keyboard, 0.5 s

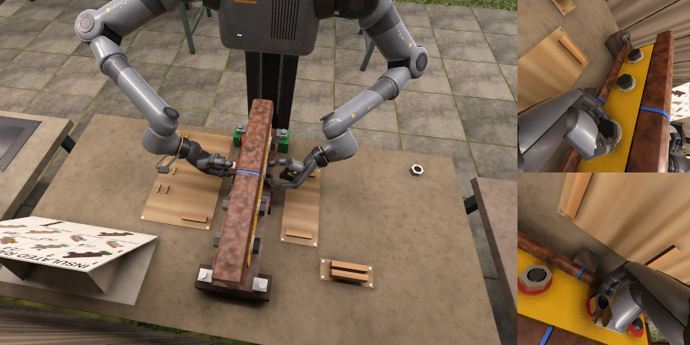R -90 684 425, 99 -1 -16, 4 99 17, 30, tips 16 22 123, 25 68 124, 6 69 124, -14 43 56. L 38 680 406, -99 1 16, 10 -76 64, 30, tips 18 -21 123, 25 -69 125, 6 -67 124, -14 -43 56. Base. Camera 795, 0 86 51, 100 0 0

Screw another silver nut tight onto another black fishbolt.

R> w1 i36 l6 x15 L> r1 w1 k33 j5 x15
